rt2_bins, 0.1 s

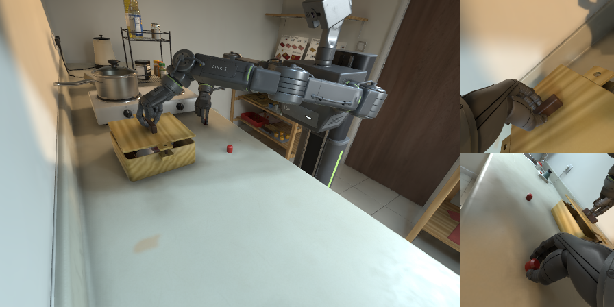R 414 -260 19, 0 0 -100, 62 79 0, 17, tips 12 24 105, 20 54 106, 5 54 106, -8 34 56, -18 33 50. L 692 -87 123, 13 -2 -99, -99 -5 -13, 11, tips 13 -28 104, 20 -51 105, 5 -52 105, -8 -35 47, -18 -35 43. Base. Camera 838 552 403, -49 -70 -52, -84 54 7

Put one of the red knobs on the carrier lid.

0 128 128 128 128 128 128 248 129 133 127 128 127 128 128 129 127 128 128 127 128 128 128 128 128 128 128 128 128 255 128 128 128 128 128 128 128 128 128 128 128 128 128 128 128 128 128 128
